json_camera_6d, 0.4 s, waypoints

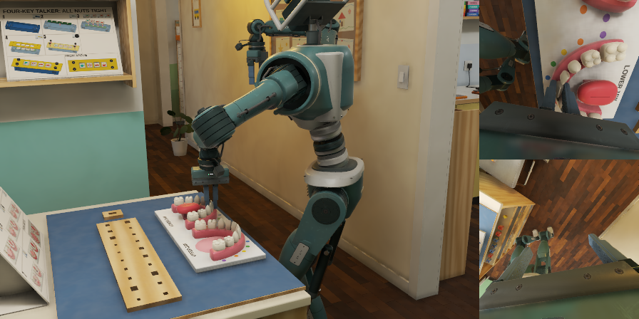R 70 -324 2018, 2 97 26, 36 -25 90, 110. L -88 141 1539, 2 96 26, -99 6 -15, 13. Base. Camera 1371, -2 -97 -26
{"right": {"position": [0.070, -0.324, 2.018], "rotation": [-0.935, -0.072, 0.348, 0.355, -0.247, 0.902], "gripper": 0.110}, "left": {"position": [-0.088, 0.141, 1.539], "rotation": [0.160, 0.258, -0.953, -0.987, 0.063, -0.149], "gripper": 0.013}, "base": [0.000, 0.000, 0.000]}

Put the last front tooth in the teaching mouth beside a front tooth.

{"right": {"position": [0.070, -0.324, 2.018], "rotation": [-0.935, -0.072, 0.349, 0.355, -0.247, 0.901], "gripper": 0.110}, "left": {"position": [-0.088, 0.138, 1.538], "rotation": [0.161, 0.258, -0.953, -0.987, 0.063, -0.149], "gripper": 0.029}, "base": [0.000, 0.000, 0.000]}
